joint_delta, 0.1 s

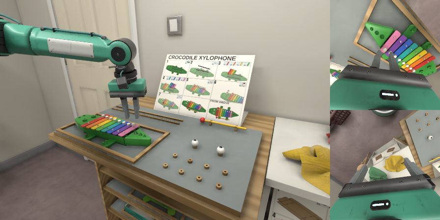R joints 102 37 -86 100 -79 99 -110, 577 -153 281, 0 0 -100, 10 100 0, 110. L joints 96 76 -104 121 81 -81 89, 478 403 101, 8 6 -100, -69 73 -1, 24. Torso joints 638. Base. Camera 197 -109 336, 60 72 -36, 76 -65 -4

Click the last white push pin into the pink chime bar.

L493495504467554501464500 B500500500
